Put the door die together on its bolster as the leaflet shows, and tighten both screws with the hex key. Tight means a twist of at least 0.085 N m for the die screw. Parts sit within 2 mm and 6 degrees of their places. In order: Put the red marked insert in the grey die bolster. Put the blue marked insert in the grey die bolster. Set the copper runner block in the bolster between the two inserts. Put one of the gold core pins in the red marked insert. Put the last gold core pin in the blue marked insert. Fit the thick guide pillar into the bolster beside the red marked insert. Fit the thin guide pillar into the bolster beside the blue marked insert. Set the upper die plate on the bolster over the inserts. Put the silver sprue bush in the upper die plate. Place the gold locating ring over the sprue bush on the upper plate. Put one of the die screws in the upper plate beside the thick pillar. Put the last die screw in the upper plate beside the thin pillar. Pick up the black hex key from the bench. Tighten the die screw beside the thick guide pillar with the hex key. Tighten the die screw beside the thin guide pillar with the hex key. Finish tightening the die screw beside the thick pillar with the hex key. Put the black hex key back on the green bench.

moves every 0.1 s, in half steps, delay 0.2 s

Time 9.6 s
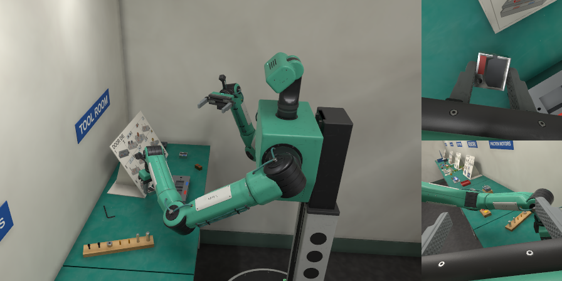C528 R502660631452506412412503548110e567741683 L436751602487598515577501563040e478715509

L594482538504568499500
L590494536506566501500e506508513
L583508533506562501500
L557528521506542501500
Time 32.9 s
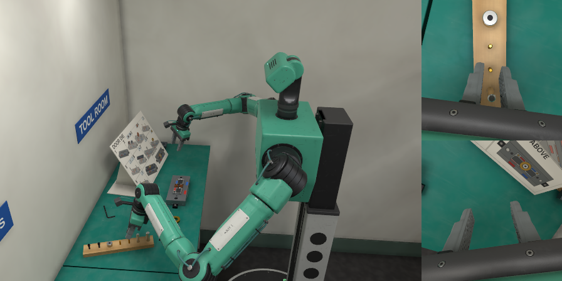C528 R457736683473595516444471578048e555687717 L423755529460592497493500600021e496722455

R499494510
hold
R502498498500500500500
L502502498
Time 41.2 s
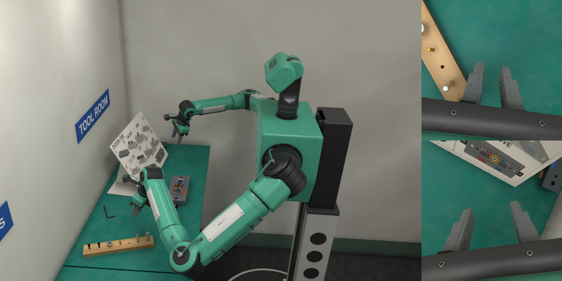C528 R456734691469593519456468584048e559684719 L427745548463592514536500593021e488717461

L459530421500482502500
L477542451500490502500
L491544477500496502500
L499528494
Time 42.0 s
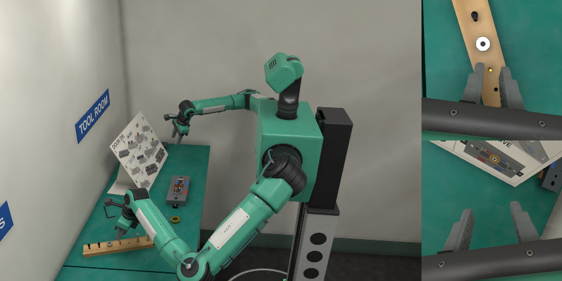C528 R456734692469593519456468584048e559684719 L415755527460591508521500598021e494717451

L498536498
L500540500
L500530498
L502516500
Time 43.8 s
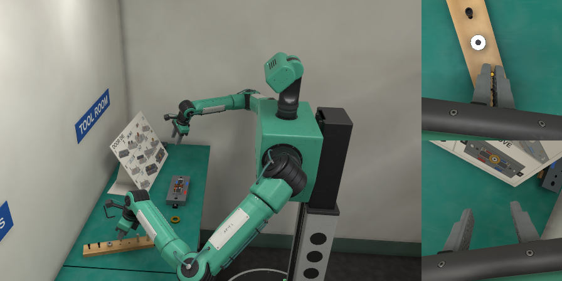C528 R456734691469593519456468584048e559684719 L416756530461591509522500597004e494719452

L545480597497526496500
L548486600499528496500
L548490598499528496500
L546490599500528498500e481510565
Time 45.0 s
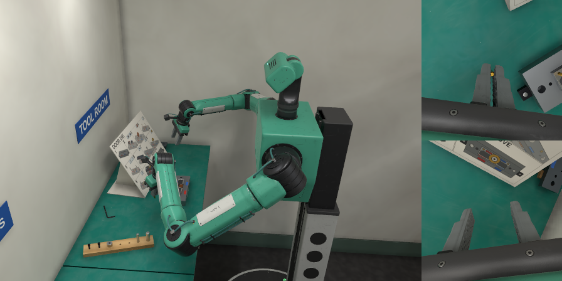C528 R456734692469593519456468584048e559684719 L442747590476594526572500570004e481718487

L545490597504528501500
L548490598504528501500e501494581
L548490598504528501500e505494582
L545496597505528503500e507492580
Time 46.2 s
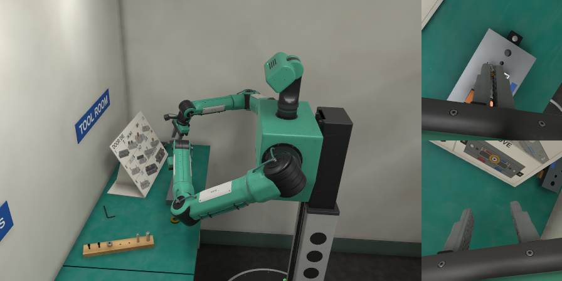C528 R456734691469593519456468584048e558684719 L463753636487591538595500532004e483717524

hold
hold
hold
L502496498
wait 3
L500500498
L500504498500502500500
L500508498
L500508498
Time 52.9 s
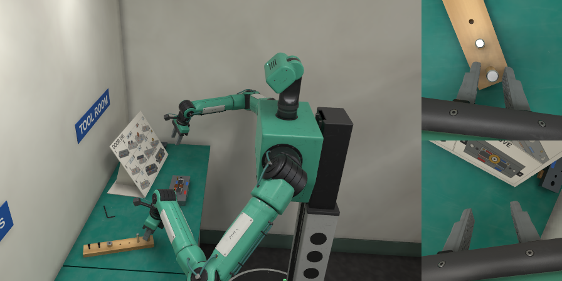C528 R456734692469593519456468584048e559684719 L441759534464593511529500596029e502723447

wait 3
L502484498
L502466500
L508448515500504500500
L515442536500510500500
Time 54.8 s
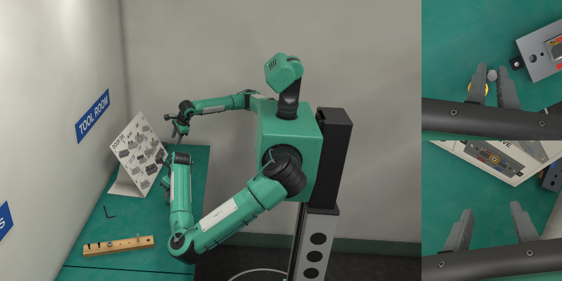C528 R456734692469593519456468584048e559684719 L458743584472593523563500578014e484723484

L523534551502512502500
L511540523502506502500
L504528501
hold
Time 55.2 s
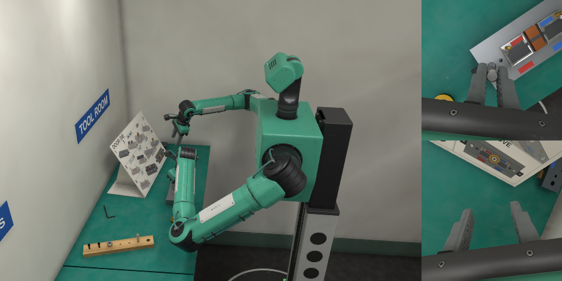C528 R456734692469593519456468584048e559684719 L464747601474593527572500569014e484724497

hold
hold
L500500498
L498504498
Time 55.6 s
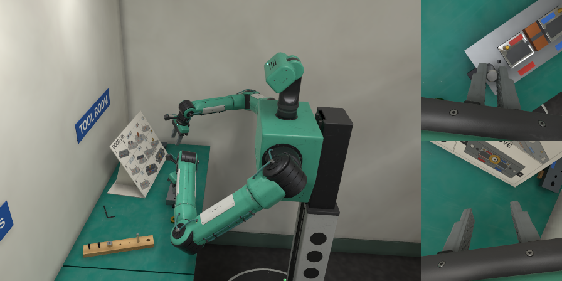C528 R456734691469593519456468584048e558684719 L464751601474593528573500568014e486726497

L498508498498500500500
L500508498
L502506498
L502506498
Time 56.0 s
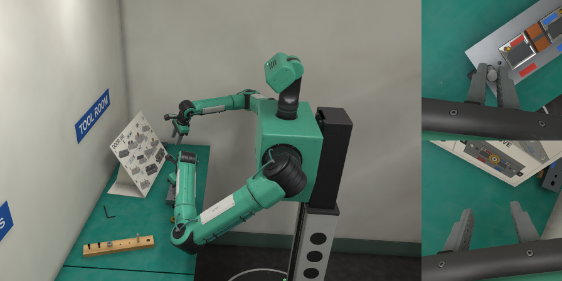C528 R456734692469593519456468584048e559684719 L464752601474593527573500568014e486726497

L502504498
hold
hold
hold
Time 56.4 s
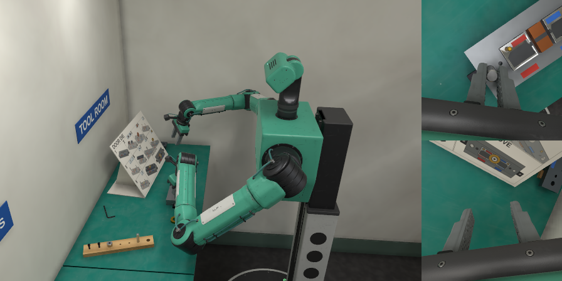C528 R456734692469593519456468584048e559684719 L464754601474593527573501568014e486726497

L502504498
L502512498
L502516498
L502514498
hold
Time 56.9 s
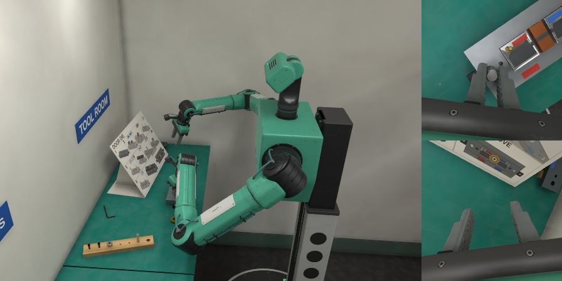C528 R456734692469593519456468584048e559684719 L464756601474593527573501568014e486727497

L502502498
hold
hold
L502498498500500500510
L502498498500500500509
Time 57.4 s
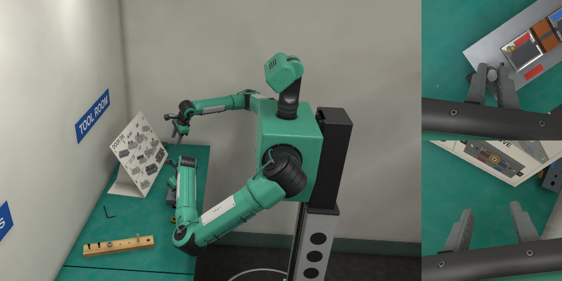C528 R456734692469593519456468584048e559684719 L464758601474593527573501568014e487727496

hold
hold
L502494500
L502472500
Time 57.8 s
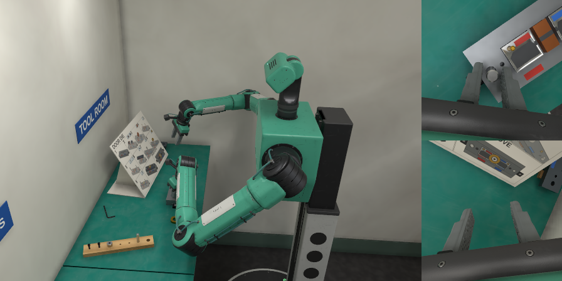C528 R456734692469593519456468584048e559684719 L464758601474593527573501568024e487727496

L499448494500498500500
L490432473500494500500
L479434446500488498503
L467450420500482500500
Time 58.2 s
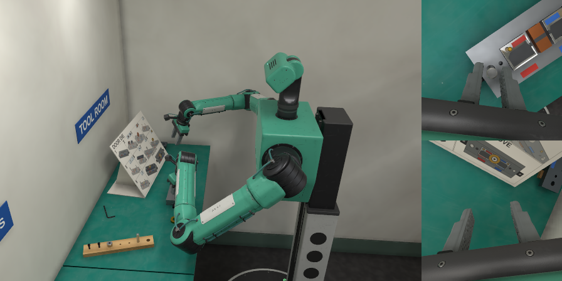C528 R456734692469593519456468584048e559684719 L463753601474593527573501569023e485725497

L459472405500478500500
L456486397500476500500
L456492397500476500500e514498425
L456494397500478500500e518498427
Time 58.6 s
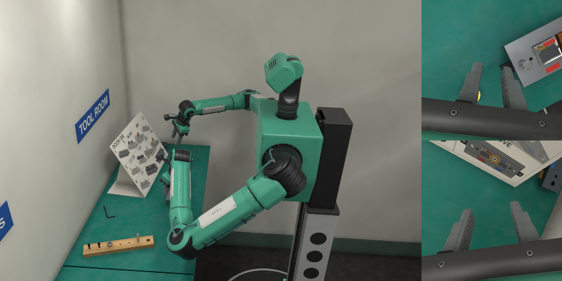C528 R456734691469593519456468584048e558684719 L456742584471593523563500578026e483722487

L454494397500478500500
L454494397500476502500
L456494397500476502500
L456496395500476502500
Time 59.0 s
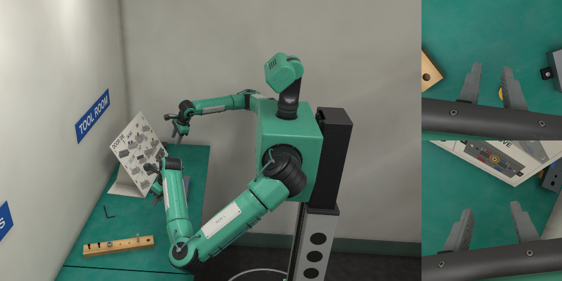C528 R456734692469593519456468584048e559684719 L446741563468593518549500587026e487721470

L456500395500476502500
L456512401500478502500
L462524412500480502500
L476540445500486502500
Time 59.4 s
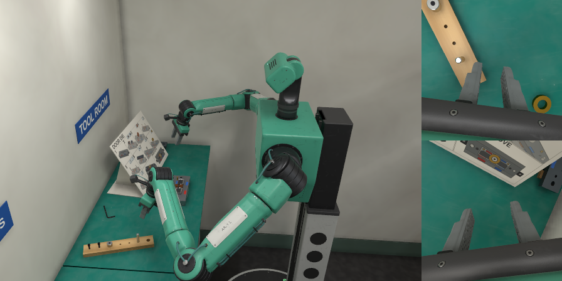C528 R456734691469593519456468584048e559684719 L436741542464592513533500594026e492718455

L491544475
L499530494
hold
hold
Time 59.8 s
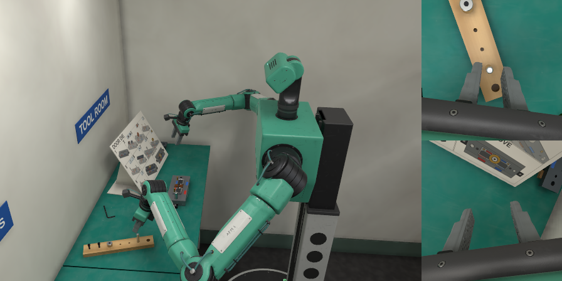C528 R456734691469593519456468584048e559684719 L432748532462592510526500597026e497719448

hold
hold
L502514498
L500528498
L500538498
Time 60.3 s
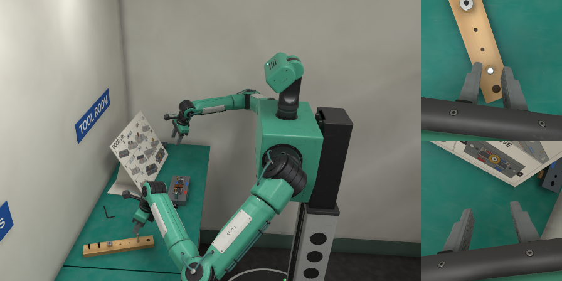C528 R456734692469593519456468584048e559684719 L431749532462592510526500597026e498719448

L502538500
L502530500
L502520498
L502510498
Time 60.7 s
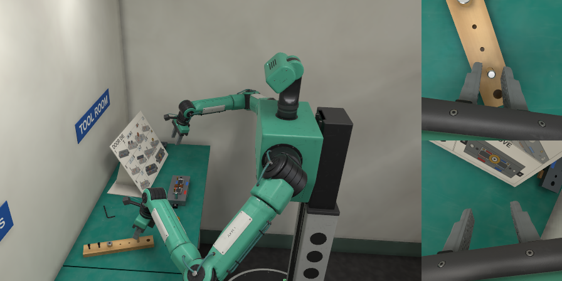C528 R456734691469593519456468584048e559684719 L431757532462592510526500597026e500721448

hold
hold
L502498498500500502474
hold
L502498498500500500500
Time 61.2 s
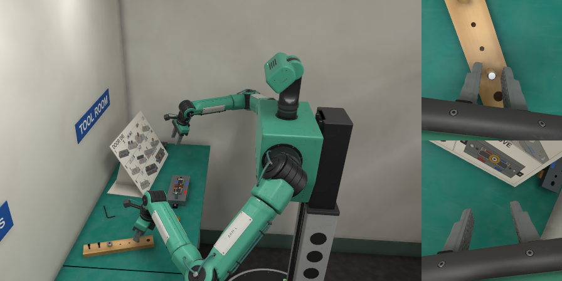C528 R456734692469593519456468584048e559684719 L431759532462592510526500597026e500722448

hold
hold
hold
hold
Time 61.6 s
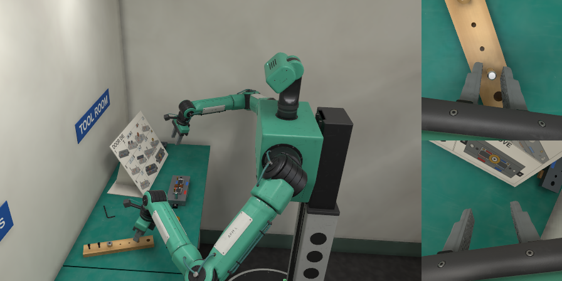C528 R456734692469593519456468584048e559684719 L431759532462592510526500597013e500722448

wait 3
L502484498
L502464500
L503440506500502500500
L509424519500506500500
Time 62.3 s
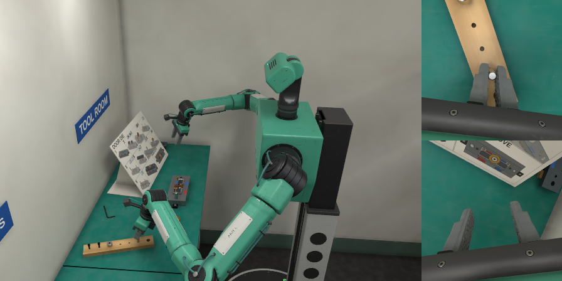C528 R456734691469593519456468584048e559684719 L431757532462592510526500597009e500722448

L517426548500512498500
L527438577497520496500
L531462597497526496500
L534482604497528496500
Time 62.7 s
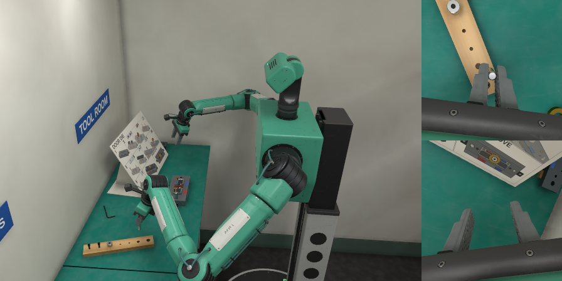C528 R456734691469593519456468584048e559684719 L434743539463592512531500595009e495718451

L535494608499528496500
L537496608500530498500
L537498606500530498500
L537498608500530498500
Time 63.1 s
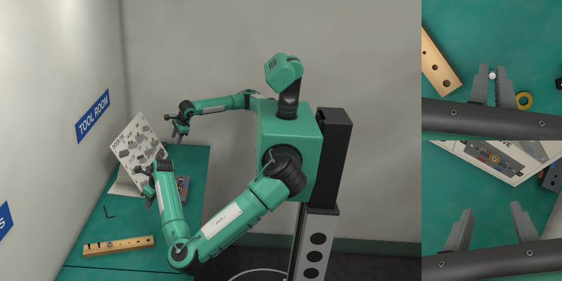C528 R456734692469593519456468584048e559684719 L440740561469593517550501587009e486718466

L537498608502528498500
L537498608502530500500e486502589
L537498608502530500500
L535498606502528500500
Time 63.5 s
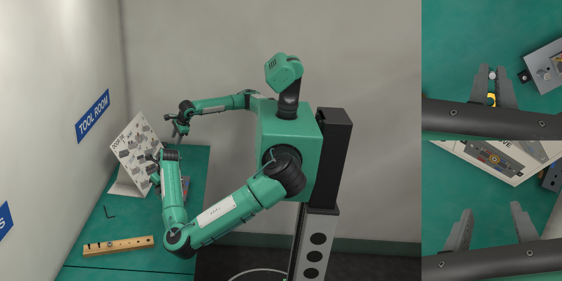C528 R456734692469593519456468584048e559684719 L447740581474594522565501576009e481718483

L535498606502528500500
L537498606504530501500
L537496608504530501500
L537496608504528501500
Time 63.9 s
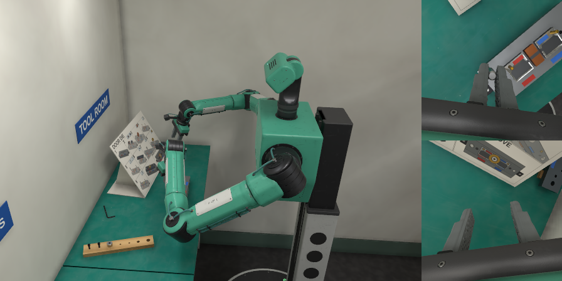C528 R456734692469593519456468584048e559684719 L454741604479594527580500561009e479717501

L537498606504528501500e512486591
L536504604505528503500e518488588
R504498497 L534518598505526503500e521492582
L530532587505524503500
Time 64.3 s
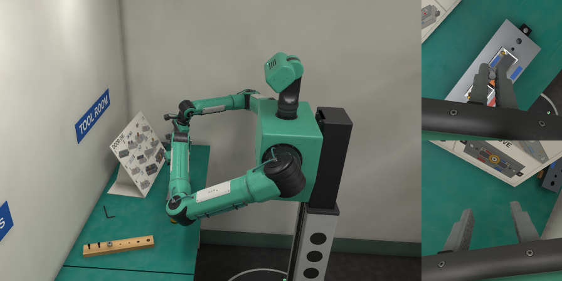C528 R456734692469593519456468584048e559684719 L462741630486593534592499540009e480713520

L520544556504516501500
L509548523
L502532502
L501510496
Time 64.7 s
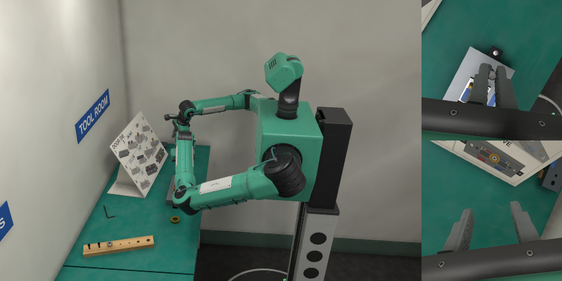C528 R456734692469593519456468584048e559684719 L467748645489592537596500527009e484712533

hold
hold
L500502498
L498506498
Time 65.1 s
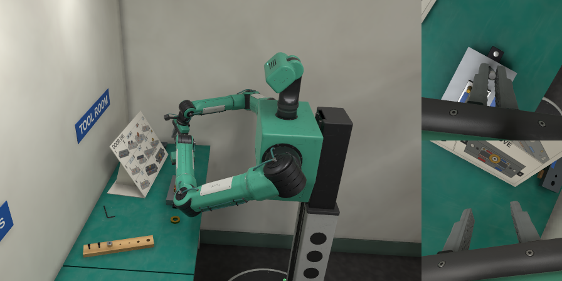C528 R456734691469593519456468584048e559684719 L467751645489592538596500527009e485714533

L500508498
L502506498
L502506498
L502506498
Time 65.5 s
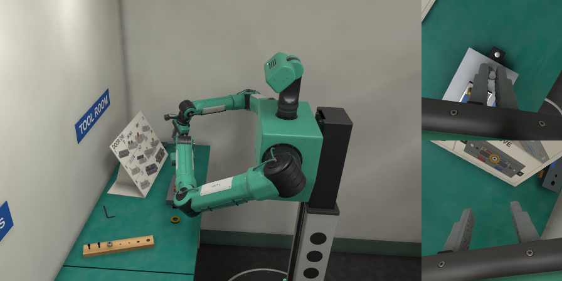C528 R456734692469593519456468584048e559684719 L466753645489592538596500527009e485714533

L502504498
hold
hold
hold
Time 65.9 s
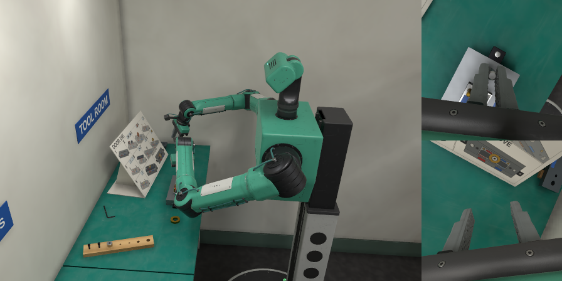C528 R456734692469593519456468584048e559684719 L466754645489592538596500527009e486715533

L502504498
L502512498
L502516498
L502514498
hold
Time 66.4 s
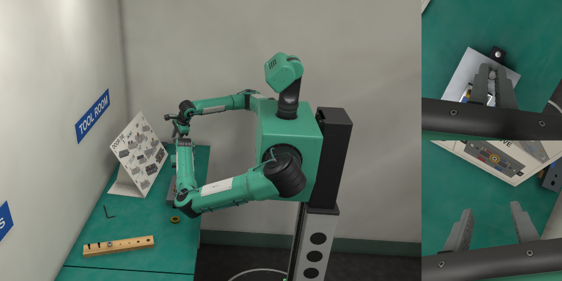C528 R456734692469593519456468584048e559684719 L466756645489592538596500527009e486716533

L502502498
hold
hold
R500506518496508503536 L502498498500502500510
R499516540490514503500 L502494498500502500509
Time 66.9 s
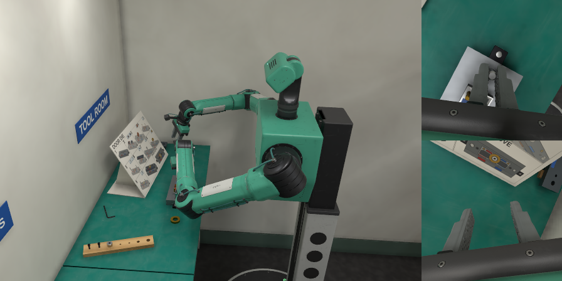C528 R456734692469593519456468584048e559684719 L466758645489592538596500527009e487716533

R498526561485520506500 L502472498
R498530573481526507500 L503446494500498500500
R499532579481528507500 L500432470500492500500
R497532581480528505500 L496430440498486498500e479492463
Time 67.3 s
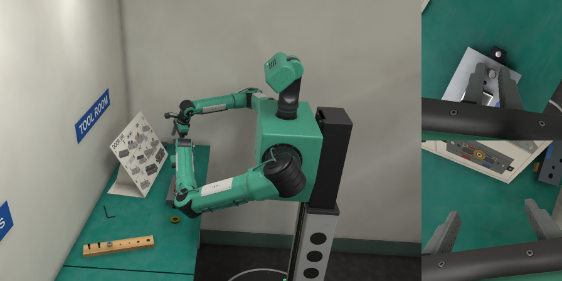C528 R456738701468593515467474591084e562682720 L466755645489592538596500526018e486716533

R497534579480528505500 L494448410495480497500e482506440
R495534579480528505500 L495466392495476497500
R488534578482528504500 L494484384495474497500
R476534576484526502500 L494490382495472497500
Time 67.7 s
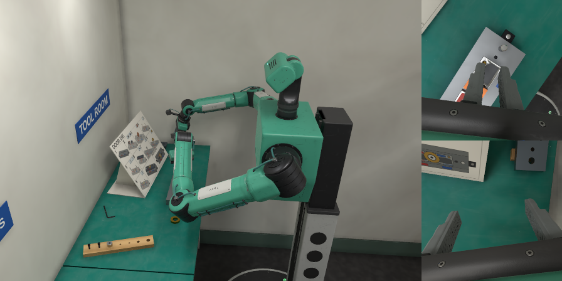C528 R455746718467594508487487598084e565680720 L465742632487593535593500537018e482714525

R458532562488520502500 L494492382495472497500
R442528548490514501500 L492490382495472497500e505516415
R431524529 L492490380495472497500e509516414
R428518518 L494492380495472497500e511512414
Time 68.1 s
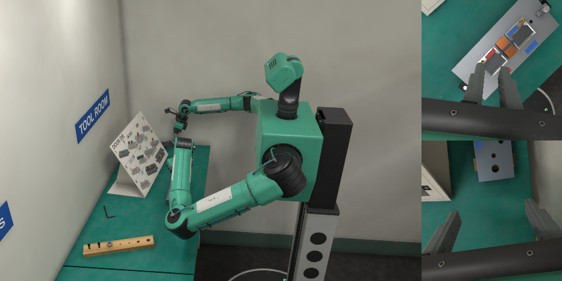C528 R449754733466594503504499600084e560686718 L464740608482594530584499554018e480717506

R436512507 L494492380496472499500e513508414
R448506505 L494490380496472501500e507488404
R472502500 L496490381496472501500e502472397
L494490380496472501500
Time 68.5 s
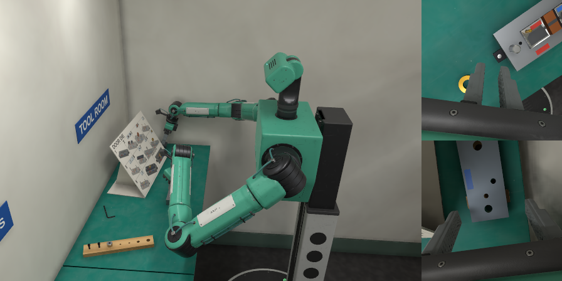C528 R436758737467594501506501600084e545696712 L462738587479595524573499568018e482720487

R502496498 L496492381498472498500
L494490382498472500500
L492490384498472500500
L492490384498472502500
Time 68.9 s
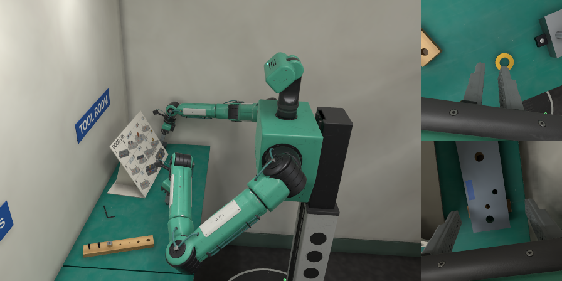C528 R432759737467594502505500600084e540698710 L461736559474595517556500583018e485716466

L495490386498474502500
L495490390500474502500
L496492408500478502500
L497494432500484502500
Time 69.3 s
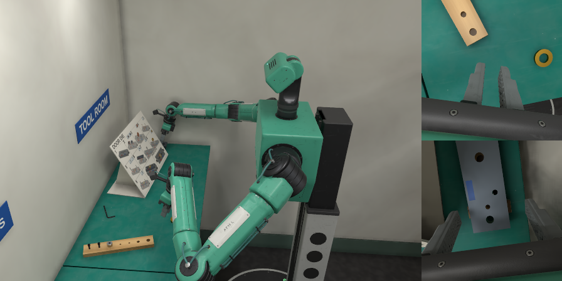C528 R432759737467594502505500600084e540698710 L459734539470595512541502591018e494713446

L499496462
hold
L502498498498500500500
L502498500
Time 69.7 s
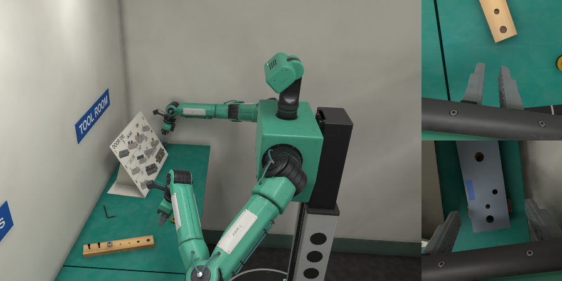C528 R432759737466594502505500600084e540698710 L458733524468594509530501595018e501709435

hold
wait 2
L502500498
R502496498 L502502498
hold
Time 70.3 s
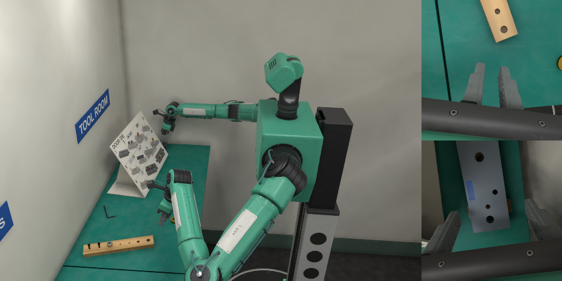C528 R432759737466594502505500600084e540698710 L458733524468594508530502595018e501709435

hold
hold
R480496499
R458496502500502502500
R441496500
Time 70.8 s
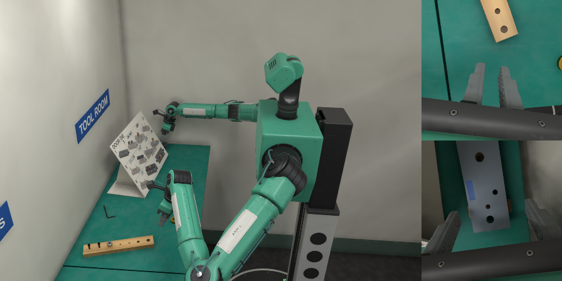C528 R432759737467594502505500600084e540698710 L458733524468594508530502595018e501709435

R440496502
R444502502
R450510501
R466522499
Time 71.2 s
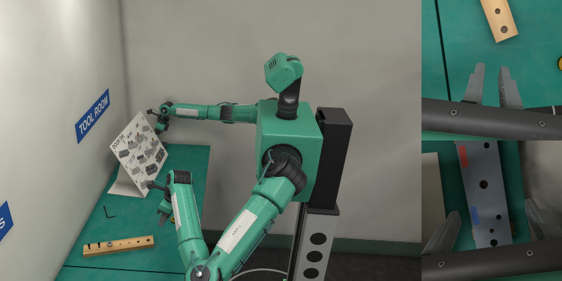C528 R422759738466594502506501600084e528698704 L458733524468594508530502595018e501709435

R482530498
R496530501
R502522500
R504510497
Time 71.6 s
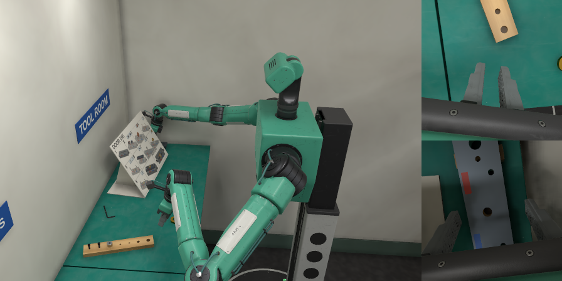C528 R414764738466594501506501600084e516698696 L458733524468594508530502595018e501709435

hold
R502496498502500500500
R502496498502500500460
R502496498500500500460
